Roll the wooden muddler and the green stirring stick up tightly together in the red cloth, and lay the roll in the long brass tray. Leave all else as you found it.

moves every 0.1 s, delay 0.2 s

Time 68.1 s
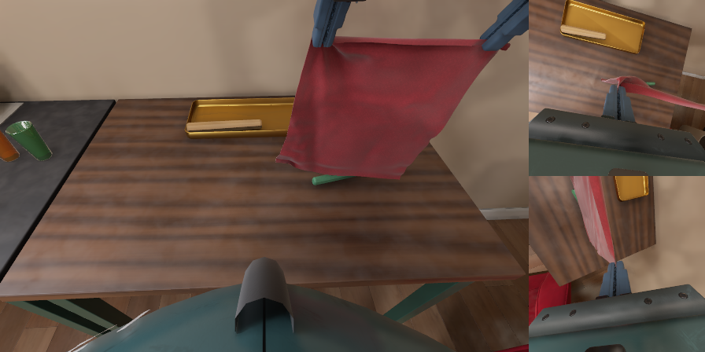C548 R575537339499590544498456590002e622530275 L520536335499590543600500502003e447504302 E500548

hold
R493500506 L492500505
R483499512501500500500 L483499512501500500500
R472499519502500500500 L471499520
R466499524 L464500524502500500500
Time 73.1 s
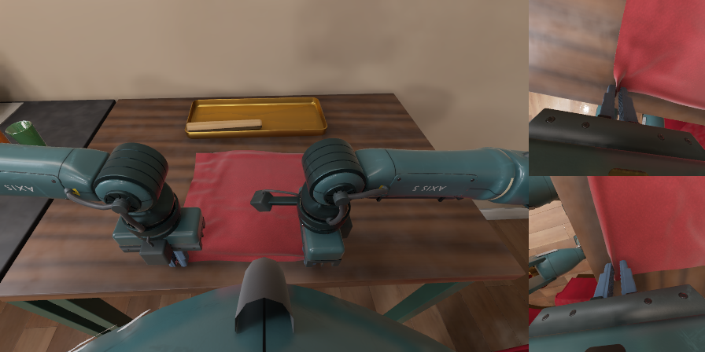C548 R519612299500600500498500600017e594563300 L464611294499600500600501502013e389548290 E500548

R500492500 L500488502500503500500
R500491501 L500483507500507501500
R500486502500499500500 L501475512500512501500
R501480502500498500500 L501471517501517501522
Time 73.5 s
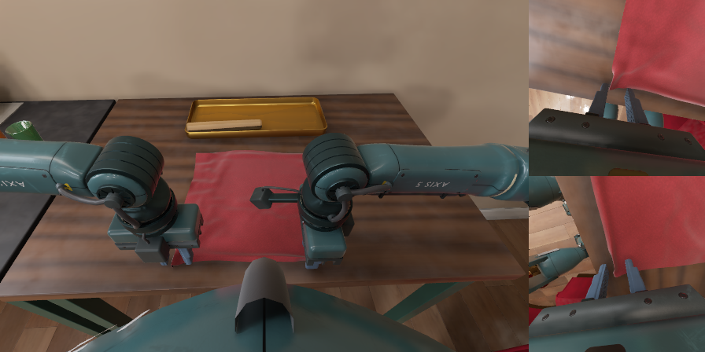C548 R520609299500600500498500600030e594562300 L464608294500600500600500500030e389546290 E500548

R504476507500498500500 L502477525502519502500e507483506
R508477512500497500516 L503485533502519502500
R512484519500497500500 L503492539501518502500
R515492524500497500500 L503497542501518502500
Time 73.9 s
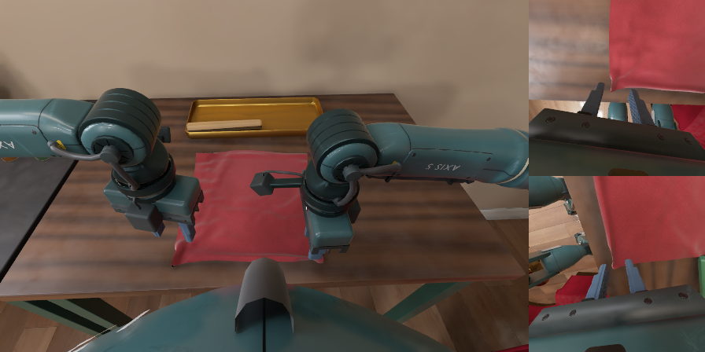C548 R521600301500600500495500600030e595556301 L465596304497600503597504474052e392539293 E500548

R516497526 L504499544502519502500
R516500526500498500500 L505500544503519501500
R516500526500497500500 L505500544502519501500
R517500527 L504499544502519502500
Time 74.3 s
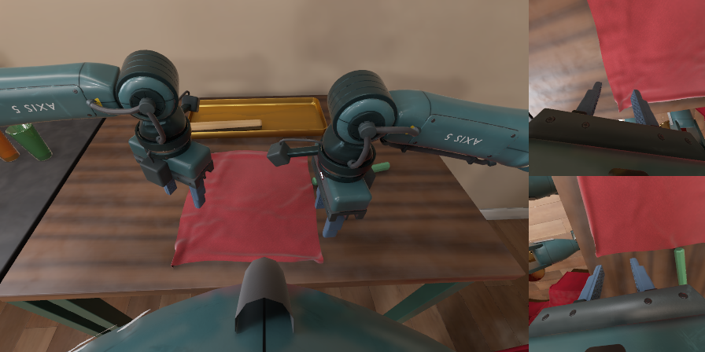C548 R527597311500600500491500600046e600554298 L466595322495600506586507449052e397538297 E500548

R517501527500498500500 L504499544502519502500
R517501526500497500500 L504499544503519502500e519496511
R516500526 L504499544503519501500
R517500526501498500500 L505499544502519501500
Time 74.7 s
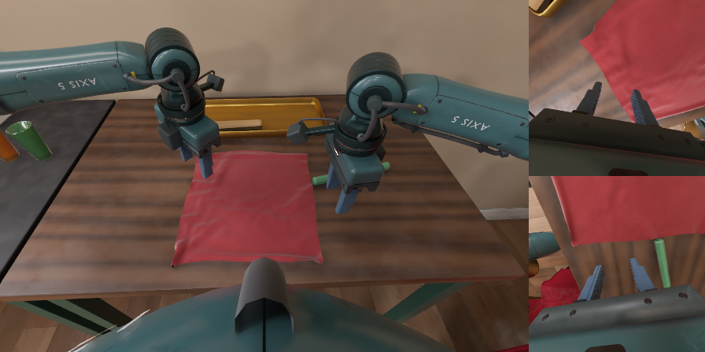C548 R534597321500600500488500599046e603553296 L468595339495599509570510429052e403539301 E500548

R517500526501498500500 L505500544502518502500
R517500526500498500500 L505499543503518502500
R517500527500498500500 L504499544503519502500
R516501526501497500500 L504500543502519502500
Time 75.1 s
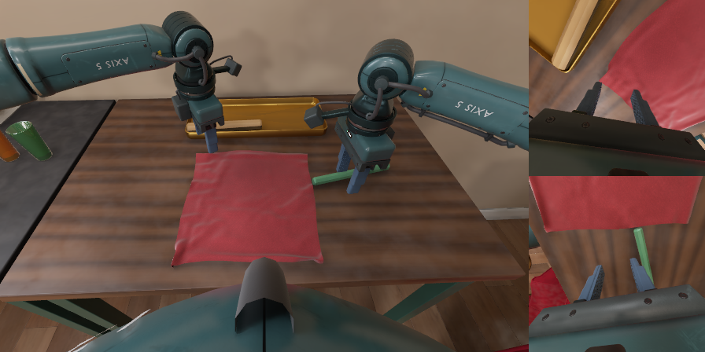C548 R541597332500600500484500599046e605552295 L471594358495599513548513413052e412538306 E500548

R514505522 L505505540502519502500
R511509517500498500500 L505511535502518501500
R506510509500498500500 L504514525502514501500
R502508504 L502513515502510501500
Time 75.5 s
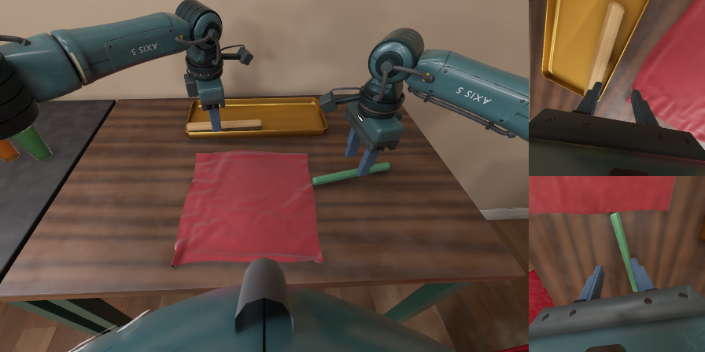C548 R548598344500600500481500598046e605552295 L473595378497598517518517403052e428540311 E500548

L501508506
L500503502501502500500
hold
L500500500
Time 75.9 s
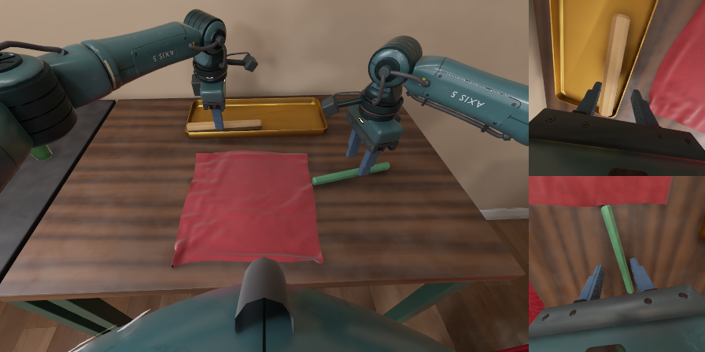C548 R550601346500600500479500598046e604553295 L474600384498598519506519402052e432542311 E500548

R500500500
hold
R500502501500499500500 L501501502501499500490
R500505502500498500500 L504503505503498500500
R501510503500498500500 L508507509505497501500
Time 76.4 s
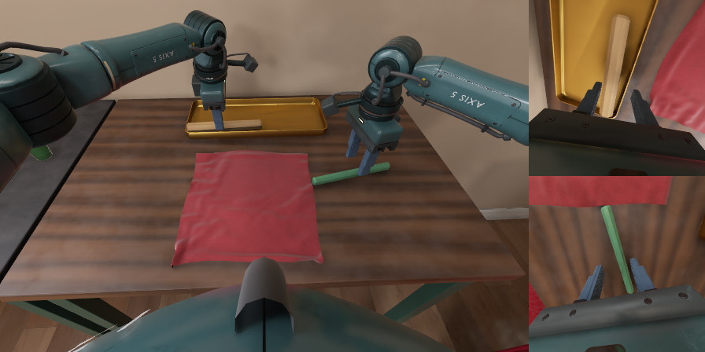C548 R549601346500600500479500598046e605553295 L474600384499598520505520402052e431542311 E500548

R501516504500497500500 L510510513506496501500
R501519503500497500500 L509513512505497501500
R500520502500498500500 L504516508
R500516501 L501515504
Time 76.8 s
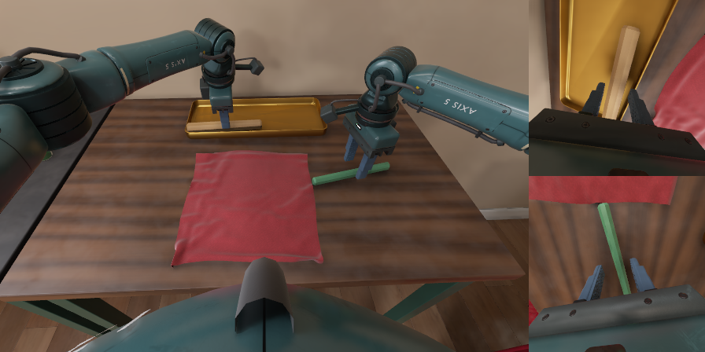C548 R550606347500600500475500597046e604555295 L477603388497596526510526404042e435544312 E500548

R500512500 L500512503
R501507500 L500508502
L500504501
hold
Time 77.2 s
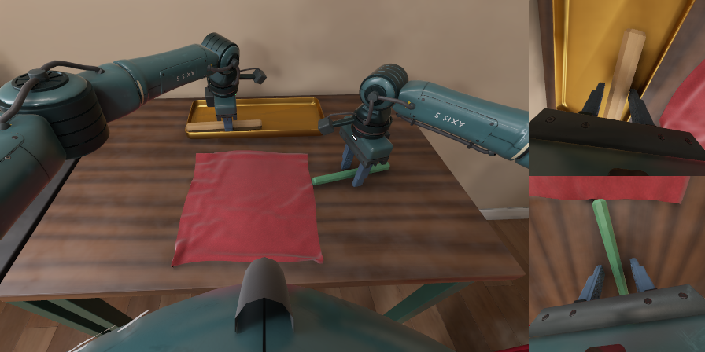C548 R550612348500600500474500597046e603558295 L478609390496596527510528404042e439547312 E500548

hold
R500501500500500500460 L500500500500500500460
R500501500500500500460 L500500500500500500460
R500501500500500500460 L500500500500500500460
R500501499499500500464
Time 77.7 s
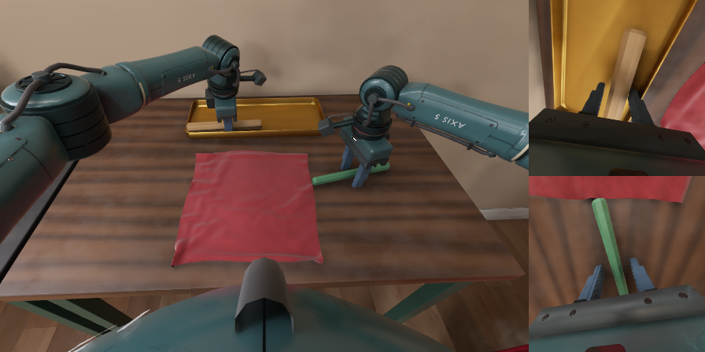C548 R550613348500600500474500597045e604558295 L478610390496596527510528404042e440548312 E500548

hold
L500500500500500500467
R500501500
hold
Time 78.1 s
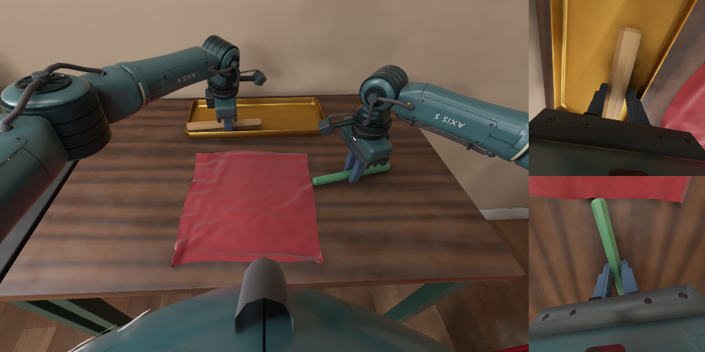C548 R550613348500600500474500597016e603558295 L478610390496596528510528404033e440548312 E500548

R500498500 L500496500
R500494500 L501489499
R500486500 L503481496
R500477500 L504476491498499499500
R500476500 L504476488496500499500
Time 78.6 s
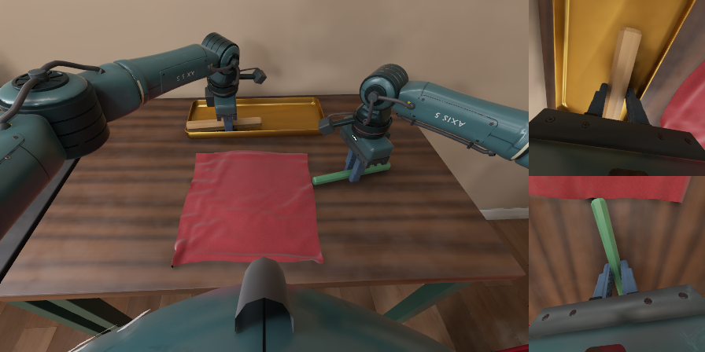C548 R550612348500600500474500597015e603557295 L478608390496596527510528404032e439547312 E500548

R500482500 L504480489496500499500
R500490500 L503487492497500500500
L501494496
hold
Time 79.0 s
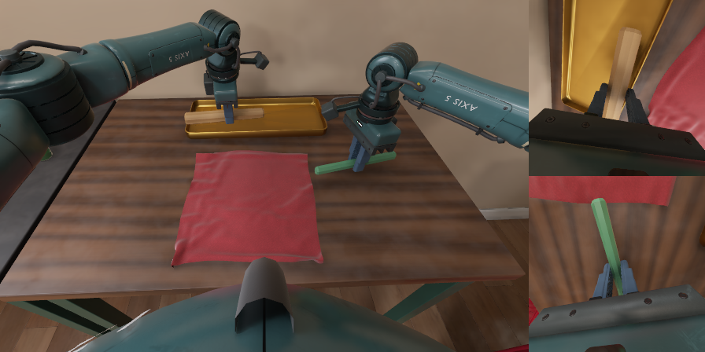C548 R550603348500600500474500597015e604554296 L480597385497597523511523403032e437541312 E500548

hold
hold
hold
R500500500500501500500 L503500492499501500500
R501500500 L507501481498501500500
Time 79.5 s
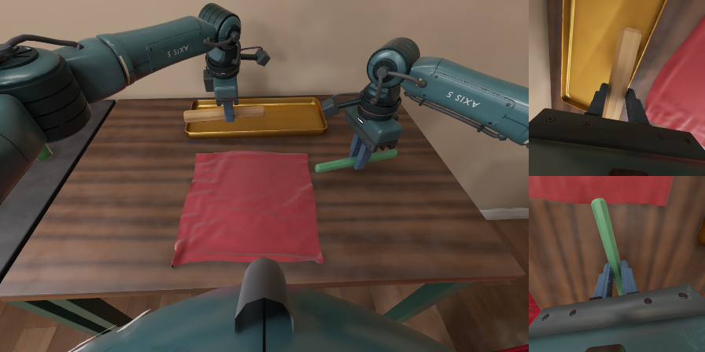C548 R550602348500600500474500597015e604554296 L480597385497597522511523403032e436541312 E500548

R502499500500503500500 L512501468496501500500
R503498500501504500500 L516502458494502499500
R504498499501505500500 L517502452493503499500
R504498499500506500500 L517502451493503500500
